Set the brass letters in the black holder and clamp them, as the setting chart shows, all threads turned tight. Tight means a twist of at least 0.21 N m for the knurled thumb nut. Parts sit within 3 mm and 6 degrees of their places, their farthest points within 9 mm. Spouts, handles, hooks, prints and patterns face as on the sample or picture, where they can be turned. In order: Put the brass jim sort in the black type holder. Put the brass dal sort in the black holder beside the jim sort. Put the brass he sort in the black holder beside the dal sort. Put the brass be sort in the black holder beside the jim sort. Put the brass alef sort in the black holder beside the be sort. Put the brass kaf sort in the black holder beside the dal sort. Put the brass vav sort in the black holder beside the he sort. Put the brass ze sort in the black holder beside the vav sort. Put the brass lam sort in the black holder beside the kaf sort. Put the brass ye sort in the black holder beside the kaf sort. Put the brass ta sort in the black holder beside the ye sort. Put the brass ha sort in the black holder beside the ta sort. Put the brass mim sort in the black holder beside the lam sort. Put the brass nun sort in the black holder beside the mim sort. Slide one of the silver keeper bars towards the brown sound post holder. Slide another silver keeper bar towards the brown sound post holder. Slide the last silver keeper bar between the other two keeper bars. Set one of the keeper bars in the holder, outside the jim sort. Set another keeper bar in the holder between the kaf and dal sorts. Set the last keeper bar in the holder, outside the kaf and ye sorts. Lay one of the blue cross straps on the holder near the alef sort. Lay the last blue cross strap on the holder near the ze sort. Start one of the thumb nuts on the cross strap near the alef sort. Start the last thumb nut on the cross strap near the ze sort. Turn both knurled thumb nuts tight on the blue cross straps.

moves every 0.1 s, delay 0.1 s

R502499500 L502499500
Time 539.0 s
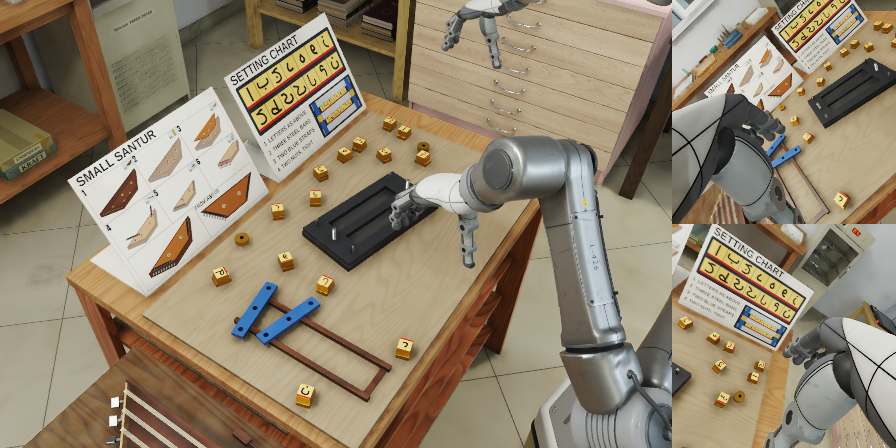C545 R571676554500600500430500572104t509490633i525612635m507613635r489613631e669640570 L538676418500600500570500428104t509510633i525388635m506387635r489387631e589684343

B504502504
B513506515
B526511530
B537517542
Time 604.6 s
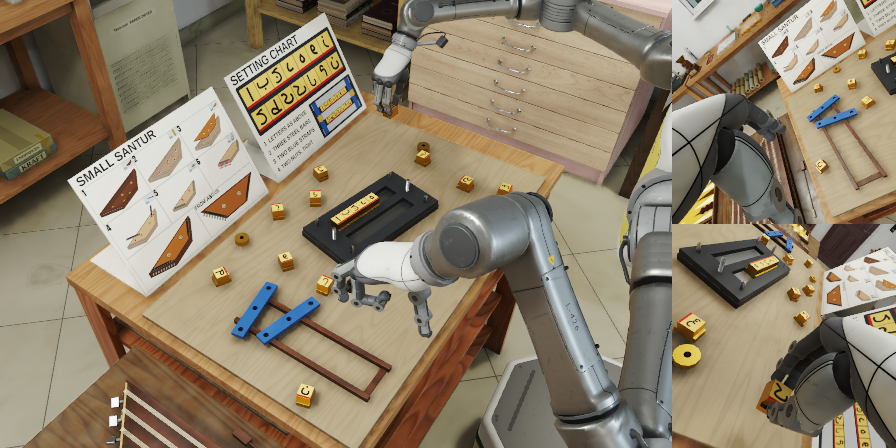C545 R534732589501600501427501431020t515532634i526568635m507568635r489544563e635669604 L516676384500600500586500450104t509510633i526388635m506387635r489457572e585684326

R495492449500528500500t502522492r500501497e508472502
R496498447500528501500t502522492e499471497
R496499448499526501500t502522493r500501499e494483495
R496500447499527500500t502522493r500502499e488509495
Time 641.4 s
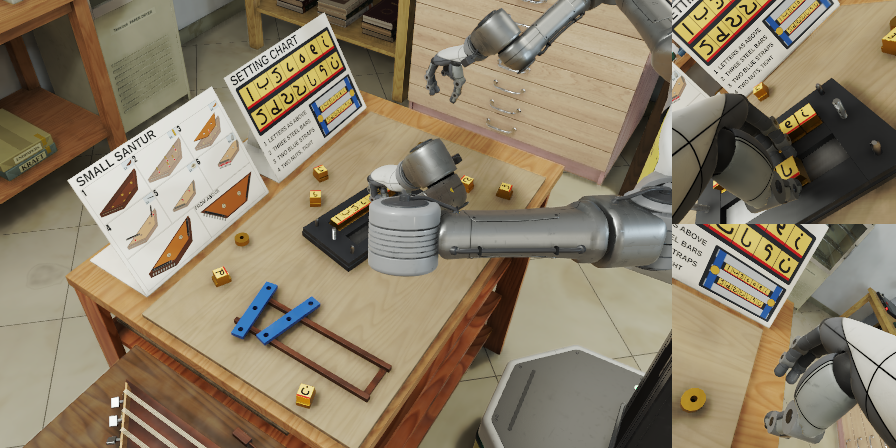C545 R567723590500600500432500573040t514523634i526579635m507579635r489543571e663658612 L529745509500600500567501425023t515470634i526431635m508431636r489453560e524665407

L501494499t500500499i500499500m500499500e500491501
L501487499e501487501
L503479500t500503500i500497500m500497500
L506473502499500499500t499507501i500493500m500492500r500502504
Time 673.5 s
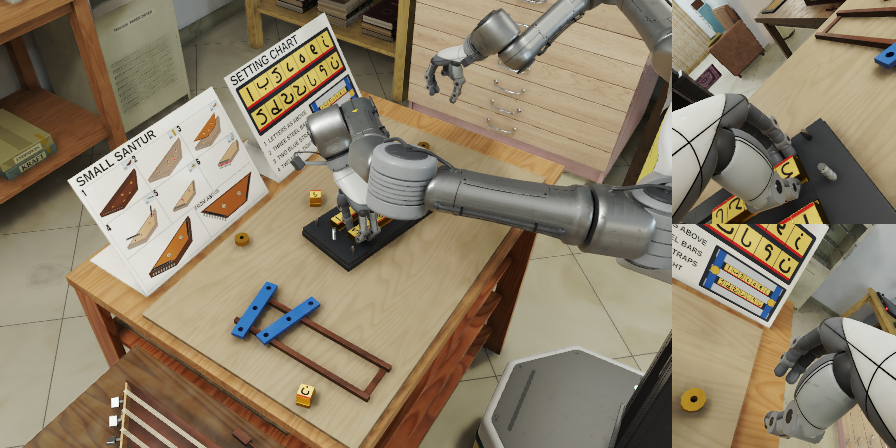C545 R567723590500600500432500573040t514523634i526579635m507579635r489543571e663658612 L510745490500600500434500575020t516468634i526431635m507431635r488453560e526665437

Lt497479493
Lt498487496i499506498m500506498
Lt500498500i500501500m500501500
L500498499t500501500i500499500m500499500
L500497499
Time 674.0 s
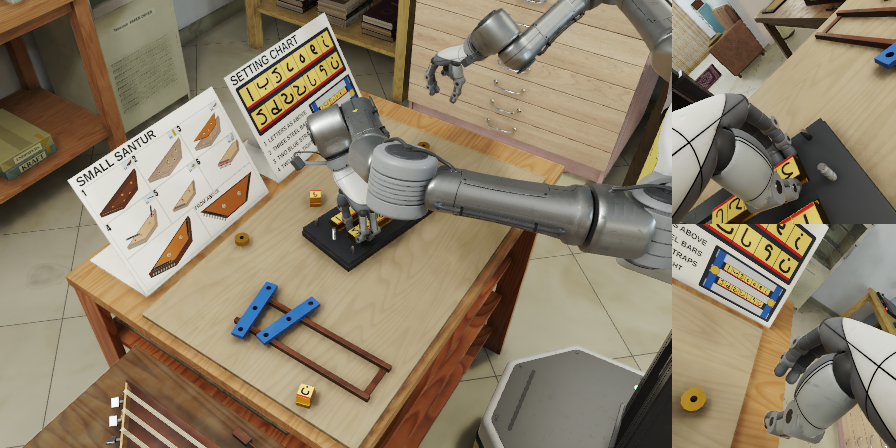C545 R567723590500600500432500573040t514523634i526579635m507579635r489543571e663658612 L510745490500600500434500575023t515469634i526430636m507430636r488453560e526665437

L501495499t500501500i500499500e501497504
L501489499m500500499e501494503
L500482500500498500500t500502500i500498500m500498500e501493503
L500475501500496500500t499505500i500495500m500494500r500501502e502488503
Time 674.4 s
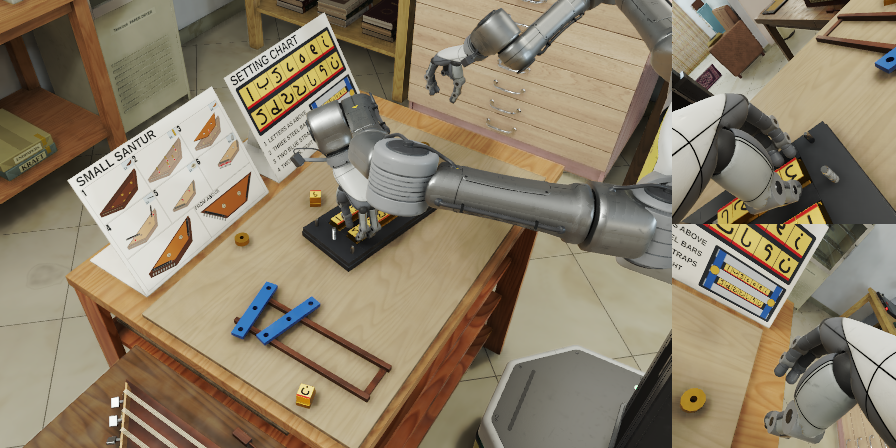C545 R567723590500600500432500573040t514523634i526579635m507579635r489543571e663658612 L510741491500600500433500575025t515471634i526429636m507429635r488453560e526662437

L498474503500490500500t499507500i500492500m500492500r500501505
L494481509500480500500r500501505
L491491514500471499500r500501506
L489497517500465499500r501501505
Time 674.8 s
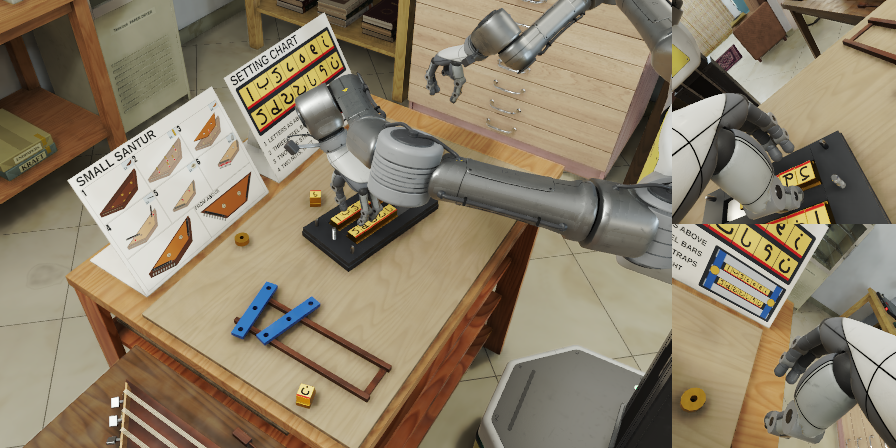C545 R567723590500600501432500573040t514523634i526579635m507579635r489543571e663658612 L506733496500600500412500547040t514477634i526421636m507421635r489455567e527659439

L488500518500461500500m500499500r501502505e502508510
L488500518501460501500e500505507
L488499518501460501500r500501502e500504501
L487499518501460500500e500503498
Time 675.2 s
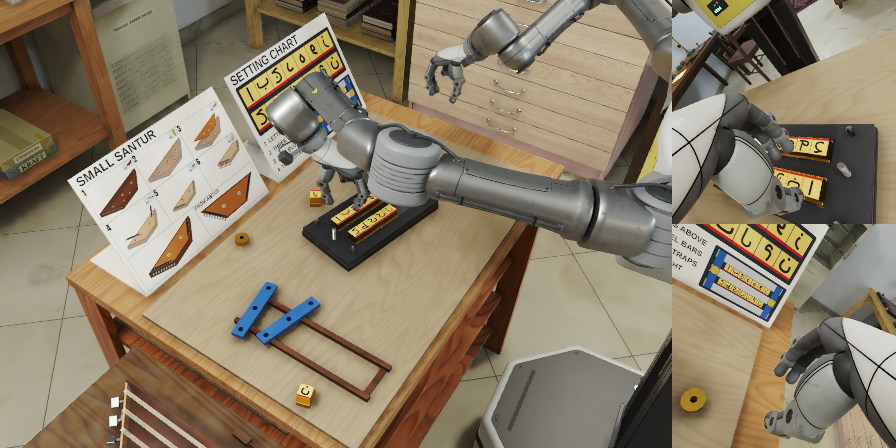C545 R567724590500600500432500573040t514523634i526579635m507579635r489543571e663658612 L502733503500600499400500497041t514477634i526421636m507421635r489456571e527661441

L487499519501459500500
L487499519501459501500e495505487
L488499519501459501500
L488499518501460501500
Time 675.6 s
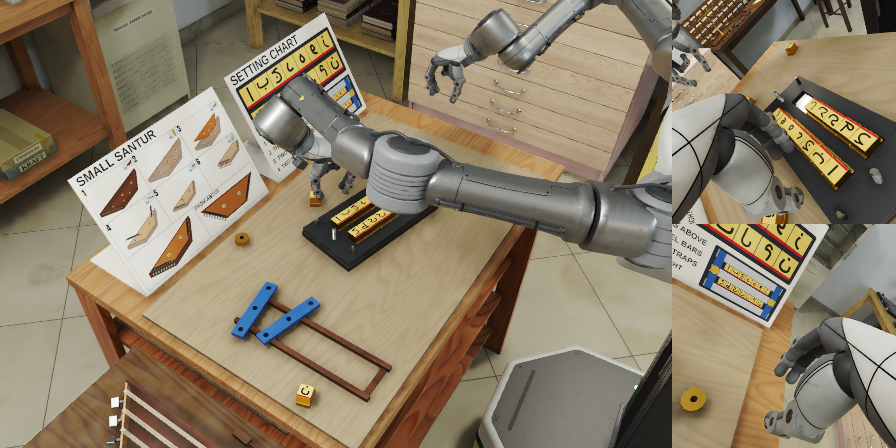C545 R566724590500600500432500573040t514523634i526579635m507579635r489543571e664658612 L496733512500600499420500440041t514477634i526421636m507421635r489456571e526661435

L488499519501460501500
L488499519501459501500e501484491
L488499518501460501500e503479496
L490501517501464501500e505478504
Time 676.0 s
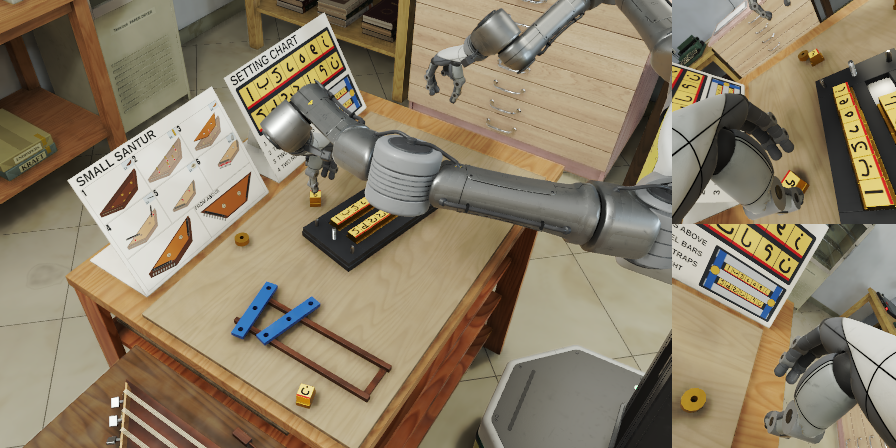C545 R566723590500600500432500573040t514523634i526579635m507579635r489543571e664658612 L490733521501600499468499405041t514477634i526421636m507421635r489456571e526654431

L492506514502470501500e505482511
L495513509501480502500
L498517504501489502500
L500515501
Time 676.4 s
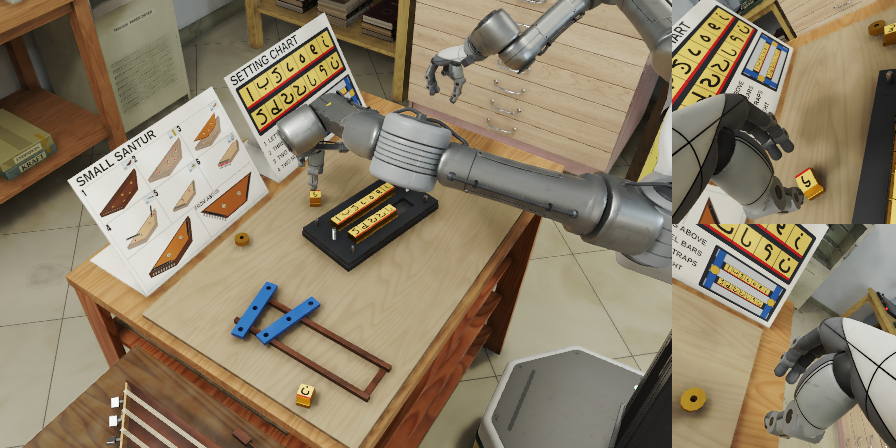C545 R567723590500600500432500573040t514523634i526579635m507579635r489543571e663658612 L487738526500600500500500400041t514477634i526421636m507421635r489456571e528649435

L501509499500499500500
L501503498
hold
L502499499
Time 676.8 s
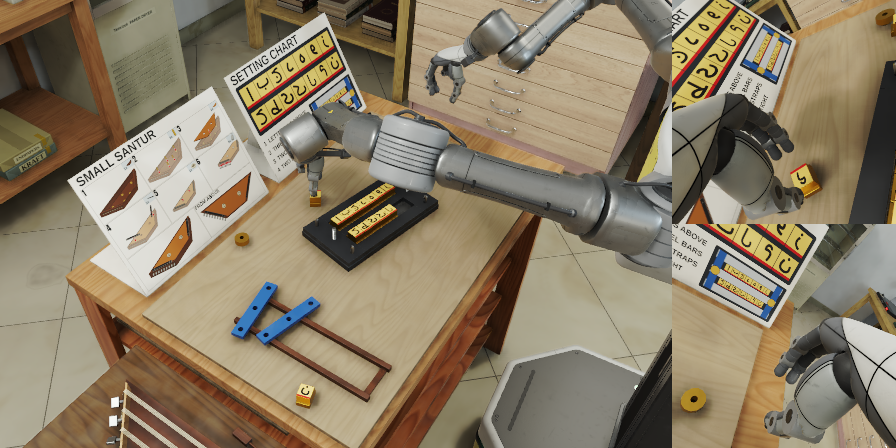C545 R566723590500600500432500573040t514523634i526579635m507579635r489543571e663658612 L487741525501600500502500400041t514478634i526421636m507421635r489456571e528650435

hold
L501501499t500497500i500503500m500502500
L501506500500501501500i500502500m500501500
L502512500t501490498i499505499m500504499r500500498
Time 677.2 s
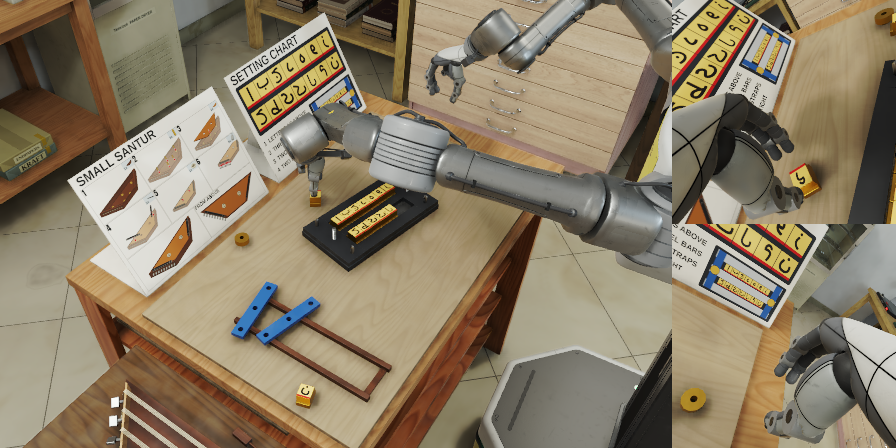C545 R567723590500600500432500573040t514523634i526579635m507579635r489543571e663658612 L487742526500600500501500400037t514475634i526423636m507422635r489456571e527651436

L502515500t500499500i500501500m500502500r500500501
L501514499t500497500i500503500r500500501
L501510499t499503501i500499501m500499501r500500501
L501506498t500499500i500503500m500503500
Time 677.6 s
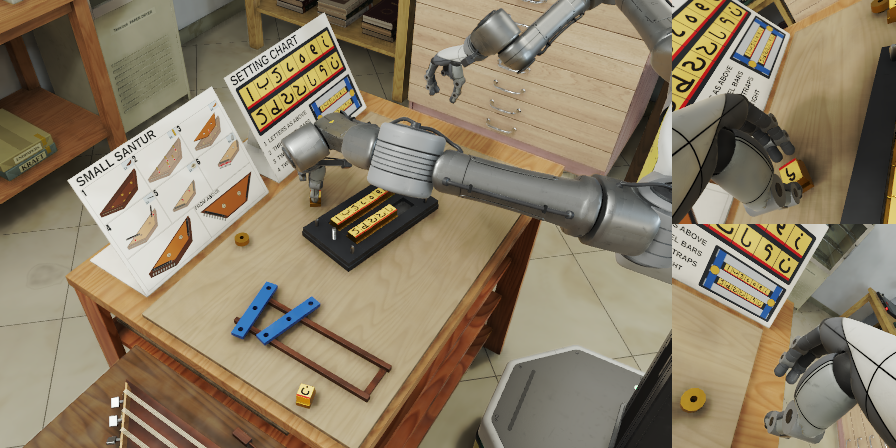C545 R566723590500600500432500573040t514523634i526579635m507579635r489543571e663658612 L487748526500600500500500400031t515472634i526425636m507423635r489456572e527655437

Lt501496500i500506500m500505500
Lm500505500
Li500506500m500505500
Lt500501500i500501500m500505500
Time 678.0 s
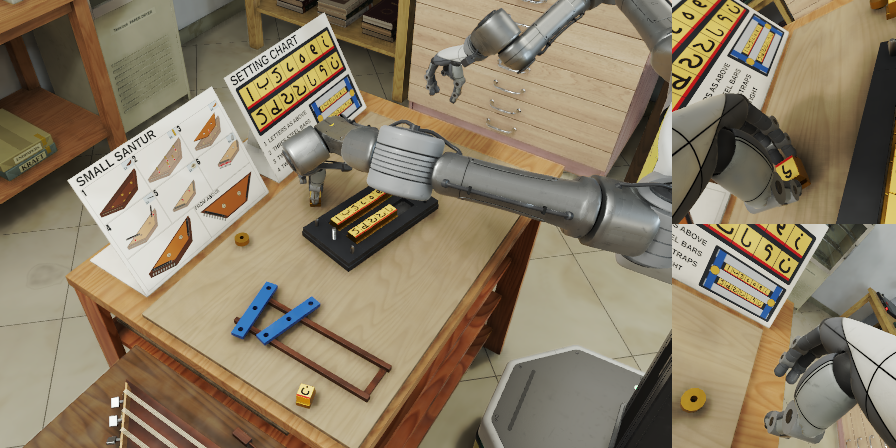C545 R567723590500600500432500573040t514523634i526579635m507579635r489543571e663658612 L487749526500600500501500400024t515470634i526430636m507429635r489456571e527655436

Lm500505500
Lt501494499i499505499m500502499
Lt502483496i499509498m500504498r500500497
Lt503476492i498512496m500508496
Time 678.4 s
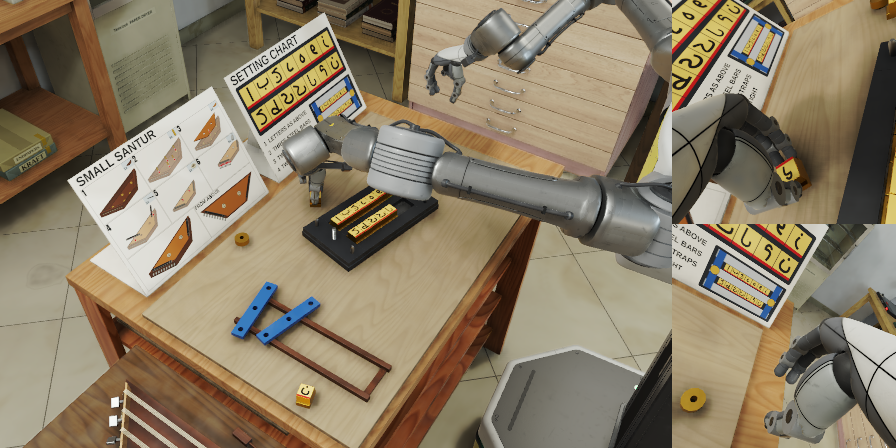C545 R567723590500600500432500573040t514523634i526579635m507579635r489543571e663658612 L487749526500600500501500400022t515470634i526432636m507431635r489456571e527655436

Lt502477492r500500497
L501497500t502477493i498513496m499510496r500500497
L501492500t502478493r500500497
L502482499501502500500t502478493r500500497e501494500
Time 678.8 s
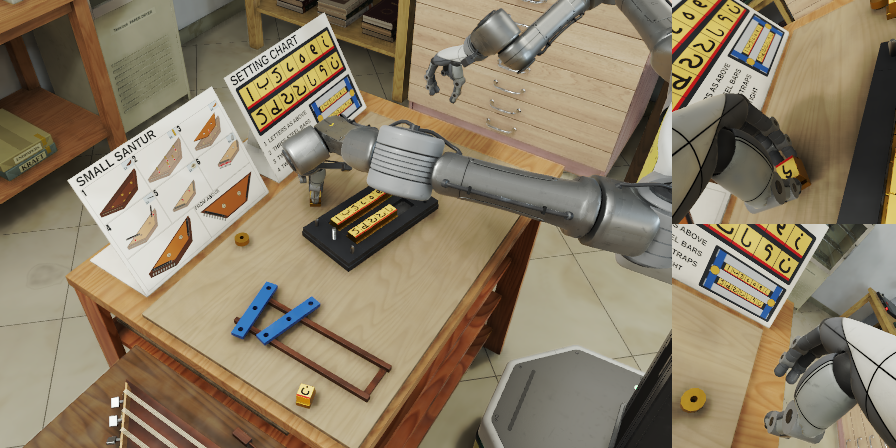C545 R566724590500600500432500573040t514523634i526579635m507579635r489543571e663658612 L487748526500600500501500400020t516468634i526432636m507431635r489456566e527655436

L503470498501504500500t502478493r500499497
L507463497500509500500t502478493r500499497
L515465495500519500500t502477493r500499497
L521473493500529500500t502477493r500499497e496511495
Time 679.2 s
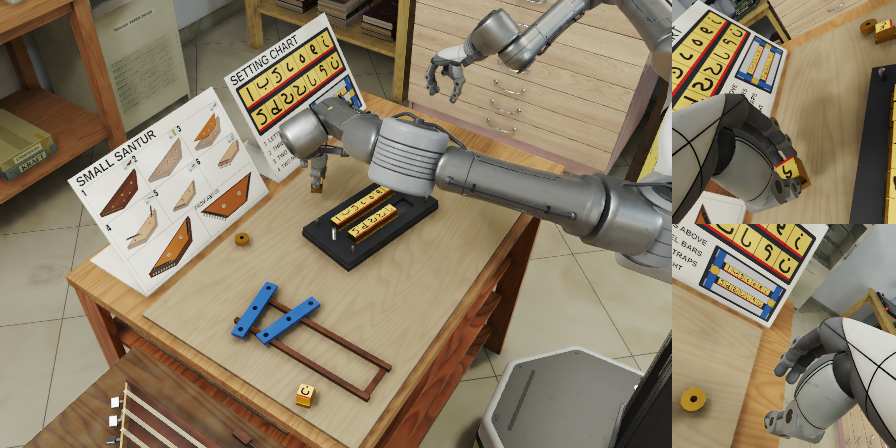C545 R567723590500600500432500573040t514523634i526579635m507579635r489543571e664658612 L490735525499600500485500401020t515468634i526432636m507431635r489455563e527650432

L525486492500536500500t502477493e497518502
L527494492500539500500t502477493r500499499e496523512
L528499492499540499500t502478493r500499499e500522517
L529499492499540499500t502478492e501519522
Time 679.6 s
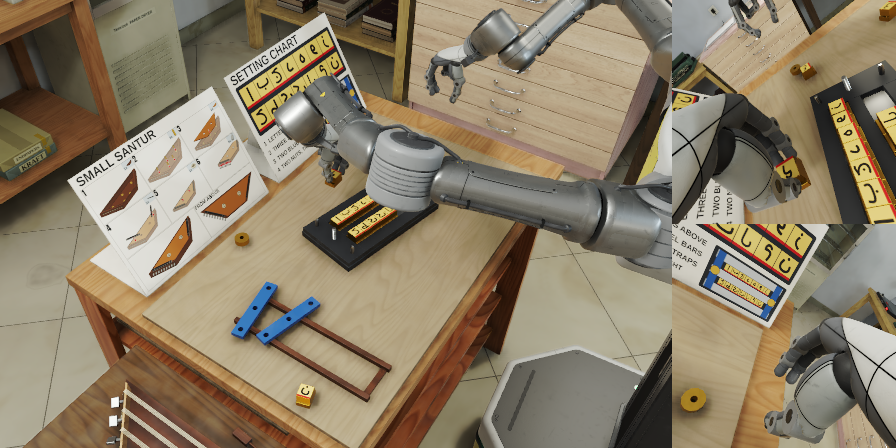C545 R566724590500600500432500573040t514523634i526579635m507579635r489543571e663658612 L501731522499600501435500424020t515468634i526432636m507431635r489454560e526657433

L530499492500541499500t502477492e502516526
L530500491500541499500t502477492e504512526
L529500491499541499500t502478493e506510527
L528499492499541500500t502478493e506508528
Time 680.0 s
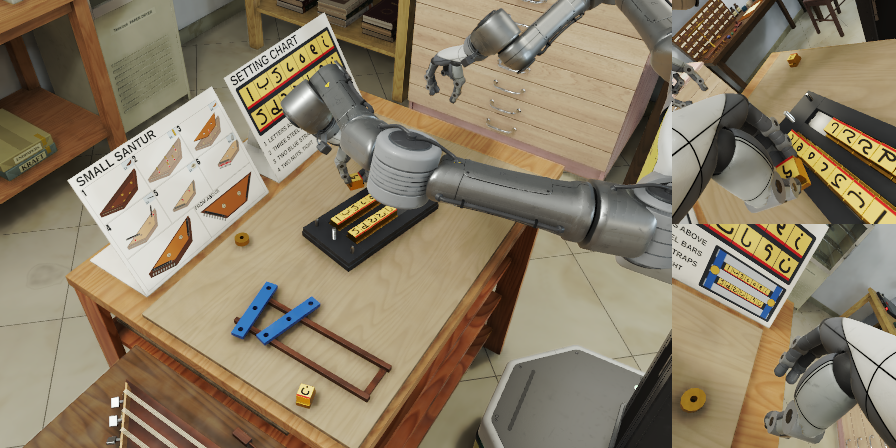C545 R567723590500600500432500573040t514523634i526579635m507579635r489543571e663658612 L513731518500600501403500475020t516468634i526432636m507431635r489454560e527660441

L529499493499540500500t502478493e507504525
L529499492499540500500t502478492e506504523
L529499491499541500500t501478492e506503520
L529500491499540499500t501478492e506502519
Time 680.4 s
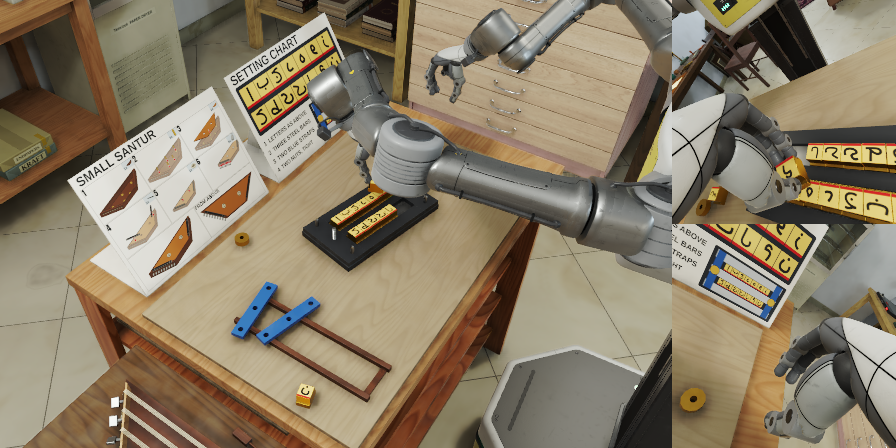C545 R567723590500600500432500573040t514523634i526579635m507579635r489543571e663658612 L526731515500600501409499541020t516468634i526432636m507431635r489454560e529661448

L527500492499536499500t501478493e506499516
L522504494499530500500t501478493e505501513
L514509495500520500500t501478493e502507510
L508513496500511500500t501478493e501511507
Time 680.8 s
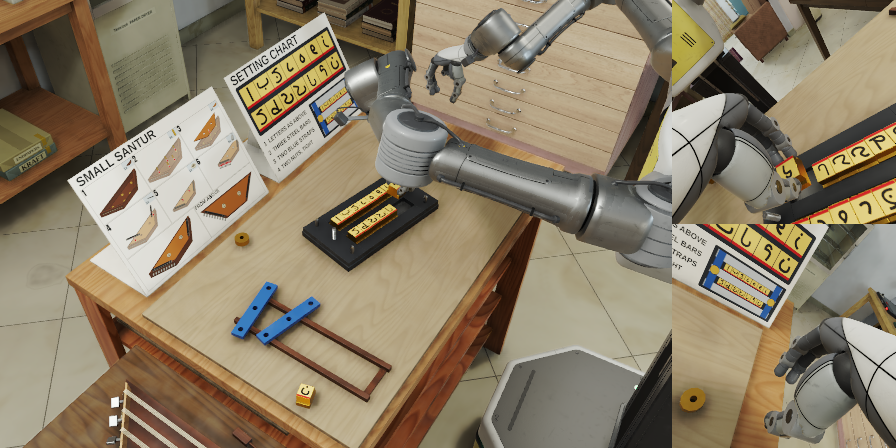C545 R567723590500600500432500573040t514523634i526579635m507579635r489543571e663658612 L534734513501600501431500572020t515468634i526432636m507431635r489454560e530661452

L504512497t501478493e501509506
L502508499t501478492e501507505
L501503499500500500500t501478492e501504504
Lt501478492
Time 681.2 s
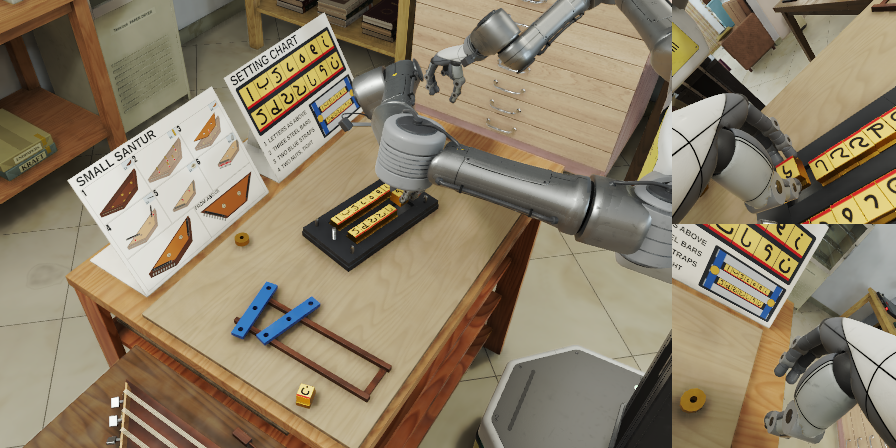C545 R566723590500600500432500573040t514523634i526579635m507579635r489543571e663658612 L534738513500600500432500574020t516468634i526432636m507431635r489454560e531663453

Lt501478493
Lt501478493
Lt501478493
L499500498500499500500t501478493
L499502497500498500500t501478493
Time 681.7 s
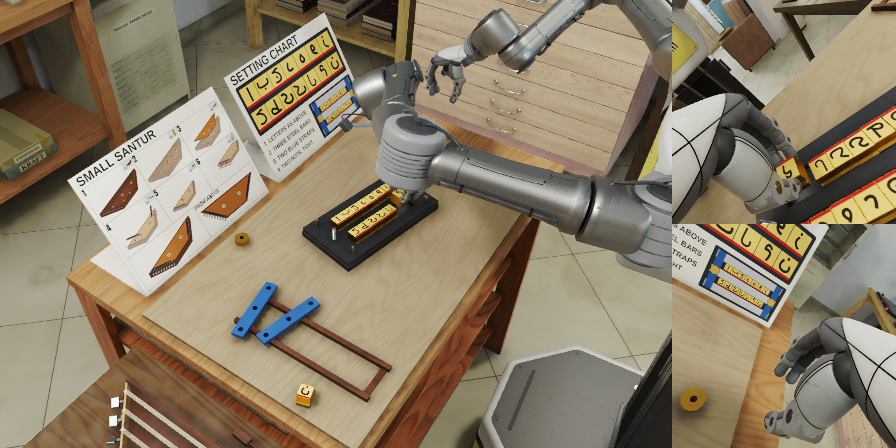C545 R567723590500600500432500573040t514523634i526579635m507579635r489543571e663658612 L534738513500600500432500573020t515468634i526432636m507431635r489454560e531663453

L499503497t501478493
L500504498t501477493
L500504498t501477493
L500504498t501477493
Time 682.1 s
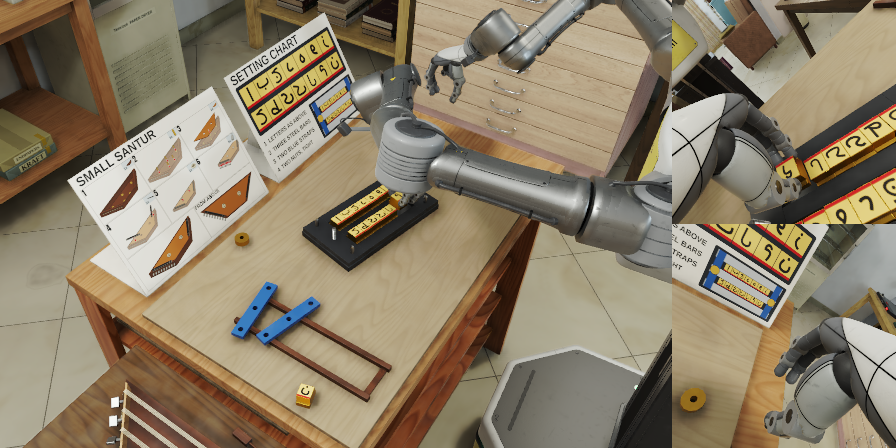C545 R567723590500600500432500573040t514523634i526579635m507579635r489543571e663658612 L534740512501600500431500572020t515468634i526432636m507431635r489454560e530665452

L500504498t501478492
L500504498t501478492
L500504498t501478492
L501504498t501478493i498514495
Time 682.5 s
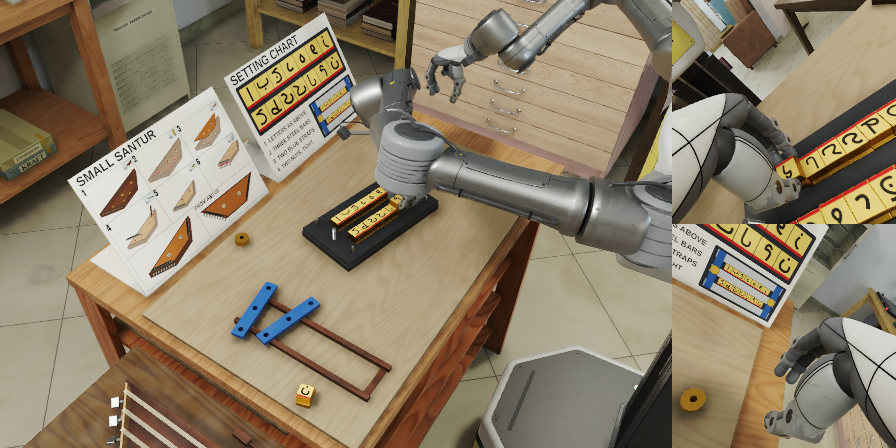C545 R567723590500600500432500573040t514523634i526579635m507579635r489543571e663658612 L533742512501600500431500572020t516468634i526432636m507431635r489454560e530666452

L501504499t501478493
L501504499t501478493
L501504499t501477493i498513496
L501503498t501477493
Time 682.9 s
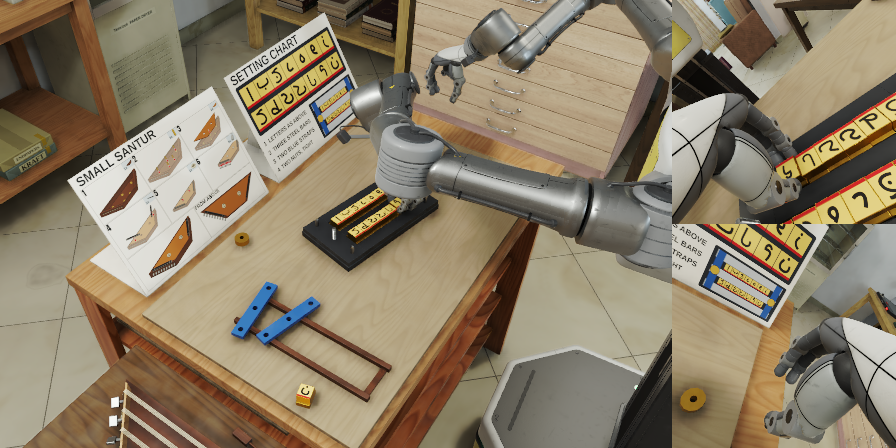C545 R567723590500600500432500573040t514523634i526579635m507579635r489543571e663658612 L534745512501600500431500572020t515469634i526433636m507432635r489454560e530668453

Lt501477493
L500499499t501477493
L500499499t501477493
Lt501477492
